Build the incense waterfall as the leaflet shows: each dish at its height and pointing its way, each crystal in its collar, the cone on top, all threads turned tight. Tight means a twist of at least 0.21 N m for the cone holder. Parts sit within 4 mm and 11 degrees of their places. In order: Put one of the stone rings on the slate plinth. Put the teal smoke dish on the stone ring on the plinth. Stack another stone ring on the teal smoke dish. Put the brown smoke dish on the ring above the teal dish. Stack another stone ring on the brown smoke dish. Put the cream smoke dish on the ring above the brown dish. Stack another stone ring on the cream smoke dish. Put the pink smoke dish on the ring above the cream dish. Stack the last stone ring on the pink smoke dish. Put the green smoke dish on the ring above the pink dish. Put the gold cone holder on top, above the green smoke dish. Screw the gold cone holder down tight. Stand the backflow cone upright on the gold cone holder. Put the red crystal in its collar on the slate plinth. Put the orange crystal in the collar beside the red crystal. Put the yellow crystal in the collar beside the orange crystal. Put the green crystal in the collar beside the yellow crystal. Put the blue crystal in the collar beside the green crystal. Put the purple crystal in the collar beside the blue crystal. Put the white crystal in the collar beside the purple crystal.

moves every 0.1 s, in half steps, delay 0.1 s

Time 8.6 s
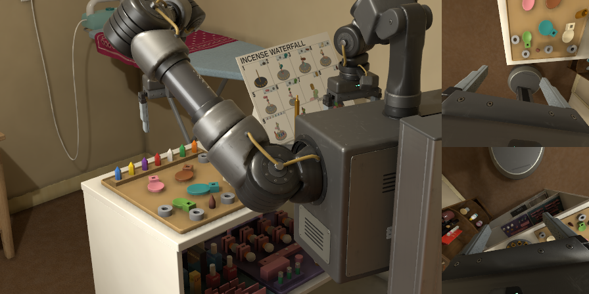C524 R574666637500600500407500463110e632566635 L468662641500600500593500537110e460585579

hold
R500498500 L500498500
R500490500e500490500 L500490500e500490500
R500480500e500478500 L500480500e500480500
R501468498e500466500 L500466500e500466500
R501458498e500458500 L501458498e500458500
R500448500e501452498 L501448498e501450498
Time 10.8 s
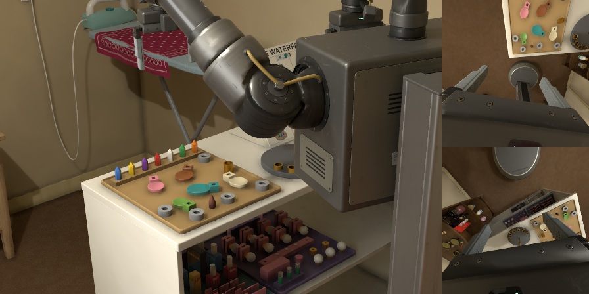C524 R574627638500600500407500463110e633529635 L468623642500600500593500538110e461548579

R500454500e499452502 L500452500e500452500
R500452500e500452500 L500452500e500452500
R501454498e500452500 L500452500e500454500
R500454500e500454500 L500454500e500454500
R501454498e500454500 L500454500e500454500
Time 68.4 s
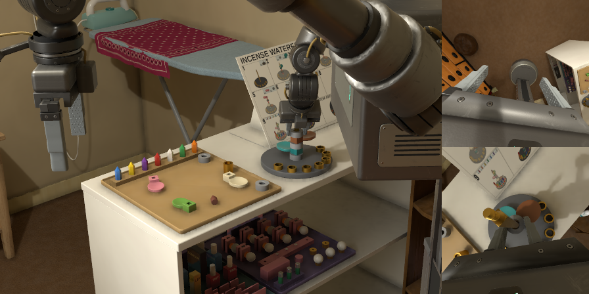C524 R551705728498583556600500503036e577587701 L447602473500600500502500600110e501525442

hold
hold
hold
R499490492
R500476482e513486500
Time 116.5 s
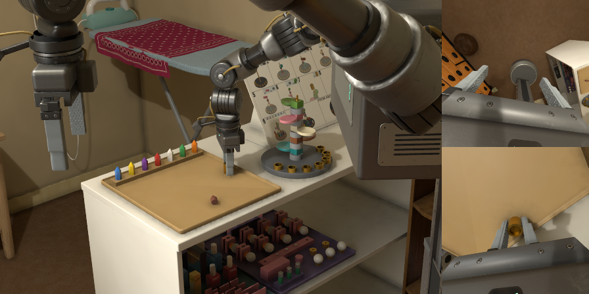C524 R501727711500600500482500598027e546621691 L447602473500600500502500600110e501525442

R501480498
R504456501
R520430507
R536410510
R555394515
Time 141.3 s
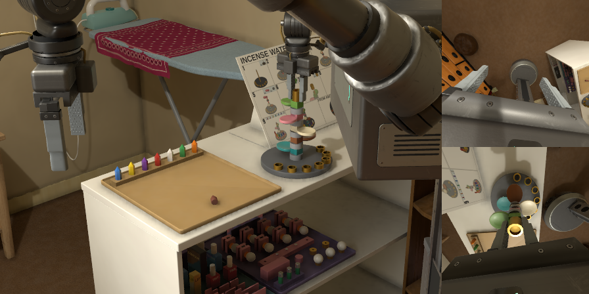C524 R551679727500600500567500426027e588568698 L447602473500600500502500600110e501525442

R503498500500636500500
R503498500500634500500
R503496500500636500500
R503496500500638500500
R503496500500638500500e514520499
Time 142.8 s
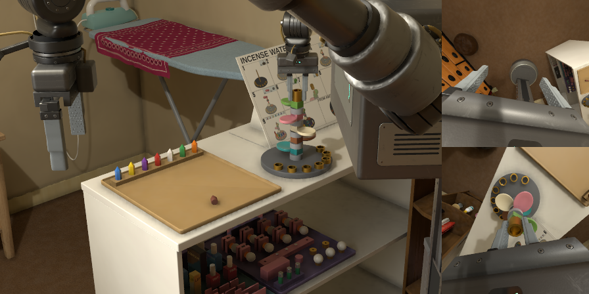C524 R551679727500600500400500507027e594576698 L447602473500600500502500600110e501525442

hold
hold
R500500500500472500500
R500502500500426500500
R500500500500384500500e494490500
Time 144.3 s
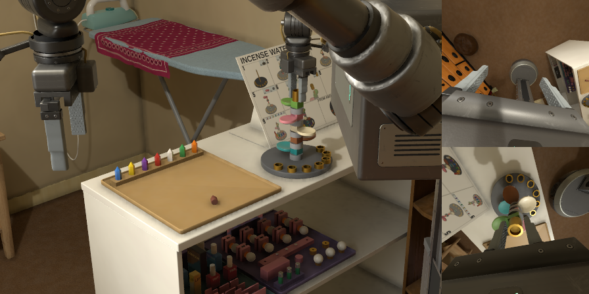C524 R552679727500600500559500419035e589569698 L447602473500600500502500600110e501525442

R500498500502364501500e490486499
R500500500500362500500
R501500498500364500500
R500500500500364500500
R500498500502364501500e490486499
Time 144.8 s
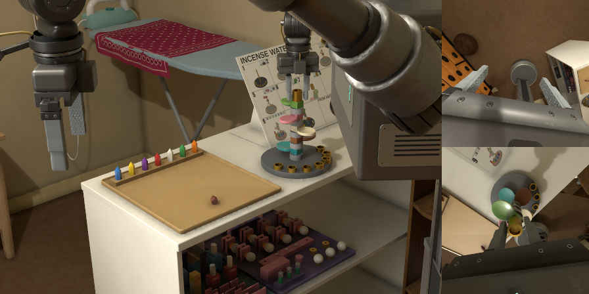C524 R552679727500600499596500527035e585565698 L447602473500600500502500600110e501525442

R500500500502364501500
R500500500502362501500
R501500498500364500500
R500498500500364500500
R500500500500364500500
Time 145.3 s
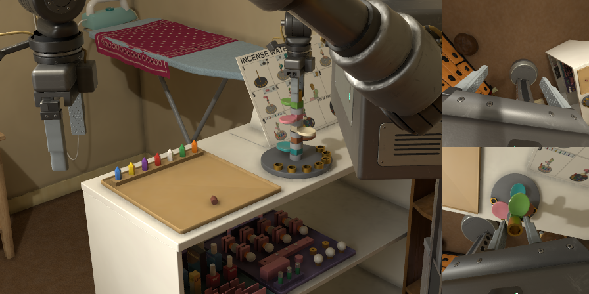C524 R552679727500600500529500596035e582562698 L447602473500600500502500600110e501525442

R500500500500364500500e486490498
R501500498500364500500
R498498499500364500500
R501498498500390500464
R500500500500436500500
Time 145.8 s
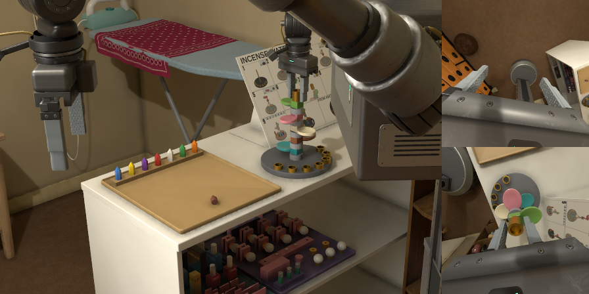C524 R551679727500600500423500563035e577559698 L447602473500600500502500600110e501525442

R500500500500478500500
hold
hold
hold
R501500498500526500500
R501500498500570500500
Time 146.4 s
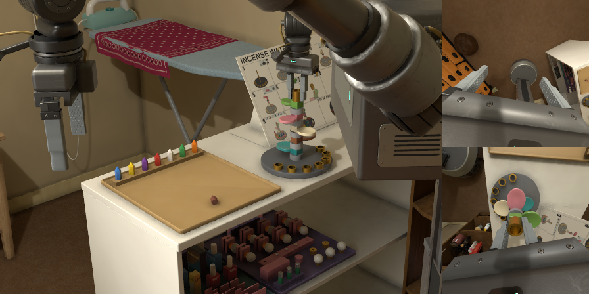C524 R551679727500600500417500555027e576558698 L447602473500600500502500600110e501525442

R501500498500608500500
R501500498500626500500
R501500498500628500500e524516502
R500500500500628500500
R500500500500630500500
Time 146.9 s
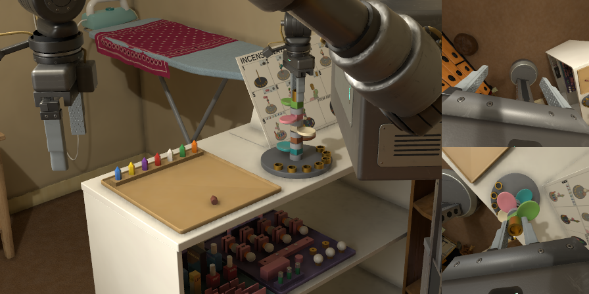C524 R551679727500600500480500598028e580560698 L447602473500600500502500600110e501525442

R500500500500630500500
R500500500500630500500
R500498500500630500500
R500498500500628500500e521516500
R502498501500628500500
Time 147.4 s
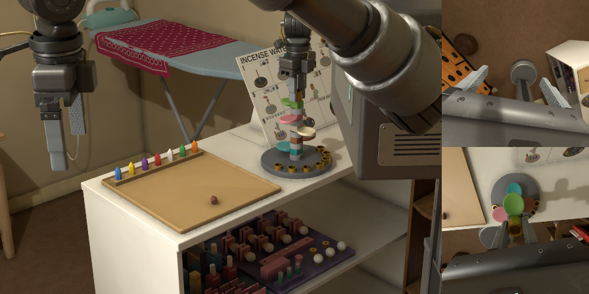C524 R551679727500600500575500566028e584563698 L447602473500600500502500600110e501525442

R502498501500628500500
R502498501500630500500
R502498501500630500500
R502498501500630500500
R502498501500628500500
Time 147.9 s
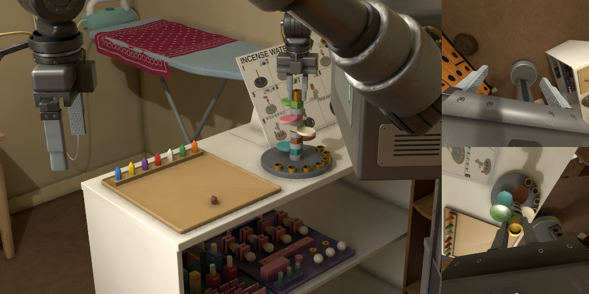C524 R551679727500600500595500468028e587567698 L447602473500600500502500600110e501525442

R502498501500630500500e516520500
R502498501500630500500
R502498501500630500500
R503498500500628500500
R503498500500630500500
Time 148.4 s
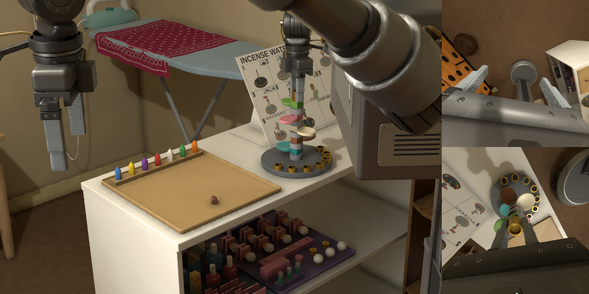C524 R551679727500600500519500402028e590571698 L447602473500600500502500600110e501525442

R503498500500630500500
R503498500500630500500
R500498500499630502500e514520499
R499498502500630500500
R500498503500618500500
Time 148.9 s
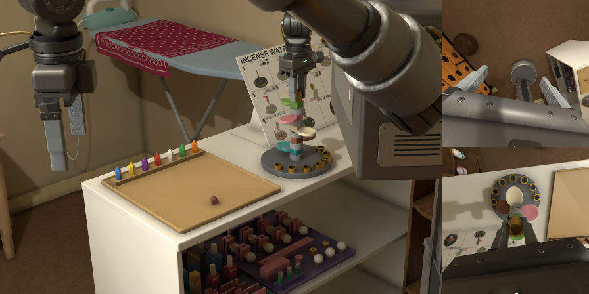C524 R552679727500600500425500434027e593574698 L447602473500600500502500600110e501525442

R500498503500596500500
R502498501502572501500
R503498500500550500500
R501498498500532500500
hold
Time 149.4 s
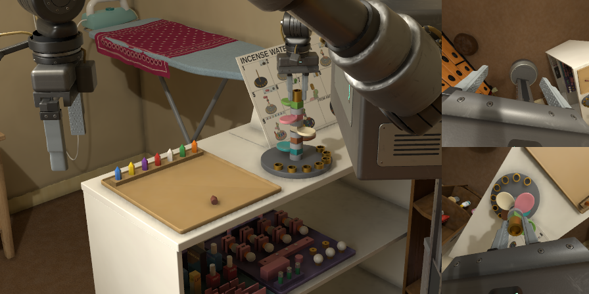C524 R551679727500600500400500499027e594576698 L447602473500600500502500600110e501525442

R501498498500506500500
hold
hold
R501498498500502500515
hold
hold
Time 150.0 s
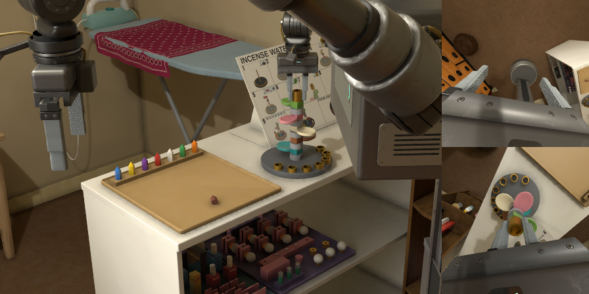C524 R551679727500600500400500506027e594577698 L447602473500600500502500600110e501525442

hold
R500500500500502500460
R499500502500516500460
R499500502500528500460e506512500
R502500501500532500471e515534497
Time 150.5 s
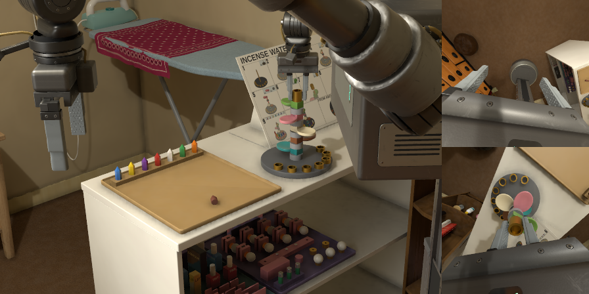C524 R551679727500600500401500512027e594577698 L447602473500600500502500600110e501525442

R502498501502528501500e528562495
R503498500502524501500e529580493
R501500498500516500500
hold
hold
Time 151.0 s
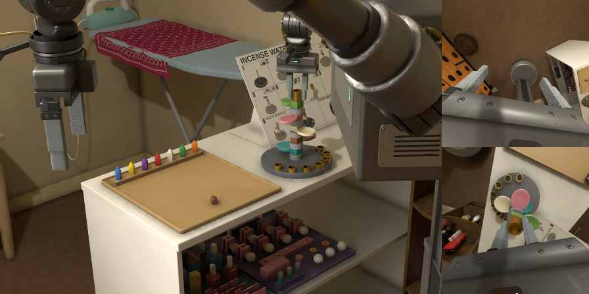C524 R551679727500600500405500530027e599589697 L447602473500600500502500600110e501525442

hold
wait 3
R501500498500500500510
R501500498500500500508
hold
hold
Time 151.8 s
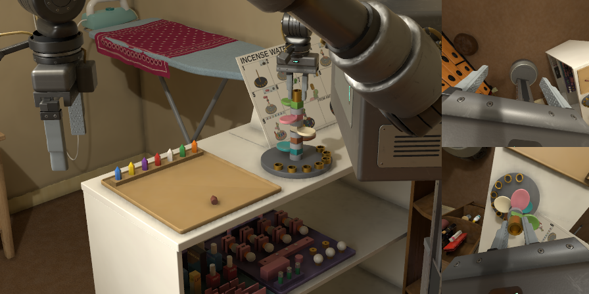C524 R552679727500600500405500530034e599589697 L447602473500600500502500600110e501525442

R500500500500480500500
R498500499500446500500e495482503
R498500499500414500500
R498498499500400500500
R500498500500398500500
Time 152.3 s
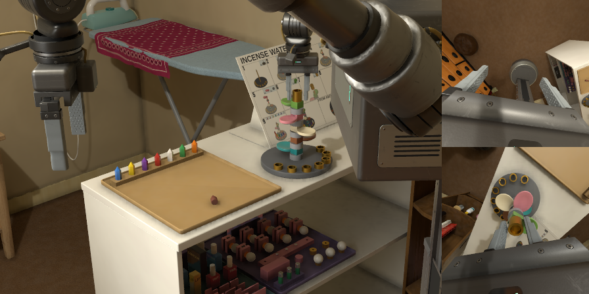C524 R552679727500600500400500502035e598586697 L447602473500600500502500600110e501525442

R500498500500398500500
R500500500500418500500
R500500500500454500500
hold
hold
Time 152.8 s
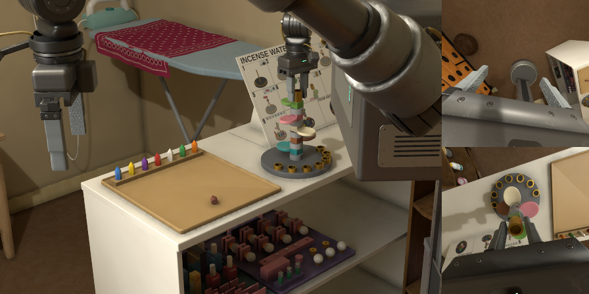C524 R551679727500600500422500438035e597582698 L447602473500600500502500600110e501525442

R500500500500500500464
hold
hold
hold
hold
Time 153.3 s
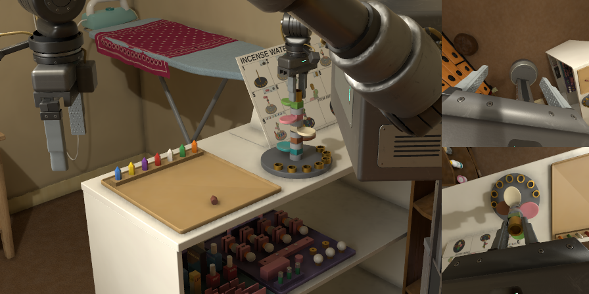C524 R551679727500600500423500437027e597582698 L447602473500600500502500600110e501525442

hold
R502500501500520500500e506510500 Le498500499
R502500501500556500500
R502500501500582500500
R502500501500584500500
R502500501500568500500
R502500501500550500500
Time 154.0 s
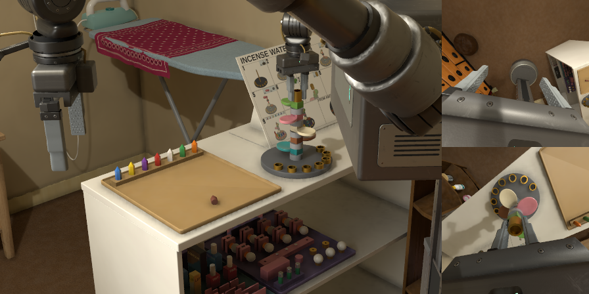C524 R551679727500600500404500471027e597584697 L447602473500600500502500600110e501525442

R500498500500534500500
hold
R501498498
hold
hold
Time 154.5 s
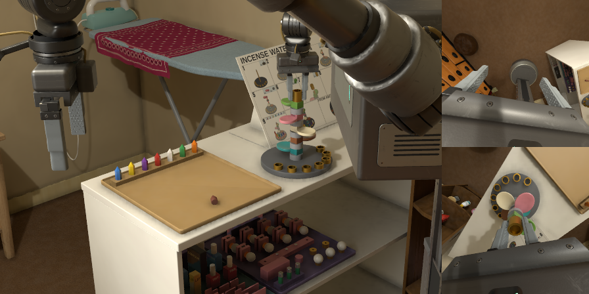C524 R551679727500600500400500495028e598585697 L447602473500600500502500600110e501525442

R501498498500502500515
hold
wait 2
R500500500
hold
R500488500
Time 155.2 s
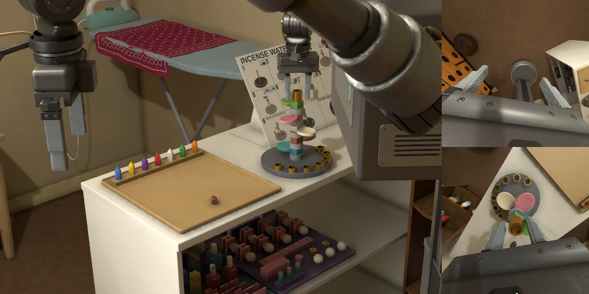C524 R552679727500600500400500496043e598585697 L447602473500600500502500600110e501525442

R500468500
R500440497502490501500e511464493
R497416495502470501500e511436493
R485418484504446501497e500422494
R466446469504428501500e487428497
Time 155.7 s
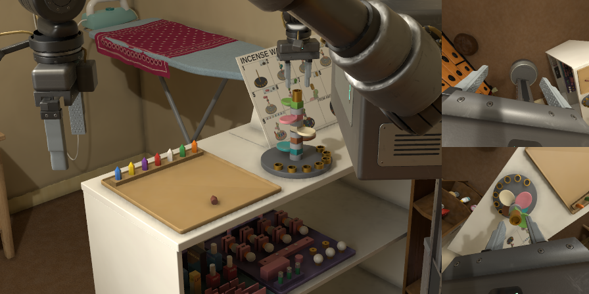C524 R551667727499600501401500485043e600579697 L447602473500600500502500600110e501525442

R446480452504416501500e475450502
R434504442504412501500e471480507
R428512436505412504500
R426518432503414505500
R426520429503414505497
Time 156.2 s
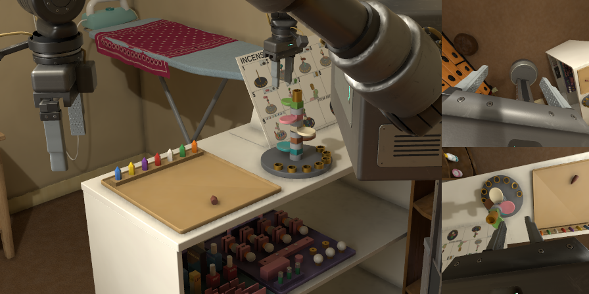C524 R538664715496600504432500426040e595570697 L447602473500600500502500600110e501525442

R425522428503414505500
R424522425502412504500
R426522427500414506500
R425522428500414506500
R425524428499414507500
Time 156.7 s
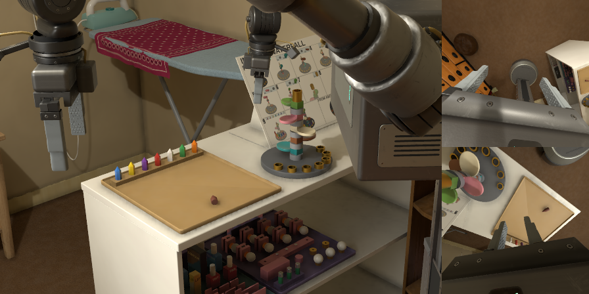C524 R520669698491600500497500400037e584575700 L447602473500600500502500600110e501525442

R426522427498414506497
R427522425498414506500
R430524428498414506496
R433530430496412505500
R440536438496412505500
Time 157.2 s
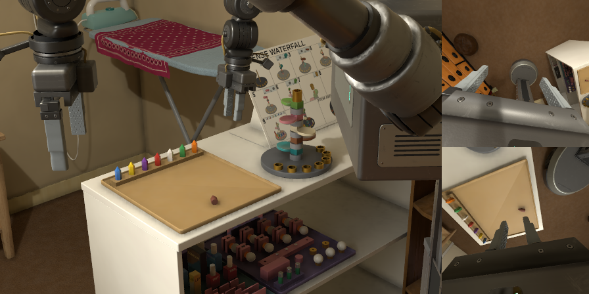C524 R503675681489599491563500422033e568584702 L447602473500600500502500600110e501525442

R447544445496414505500
R456552453495416503500e428544486
R466560460496416502500e430540483
R476560472496424502500e439536482
R487558481496434502500e453532484
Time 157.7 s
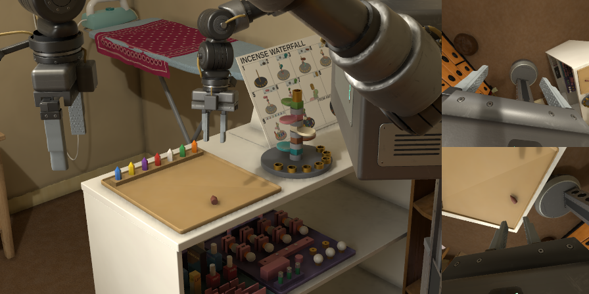C524 R492687669497598481598500480033e550595699 L447602473500600500502500600110e501525442

R495548490497450500500
R498536496499464502500
R501524498500478500500
hold
hold
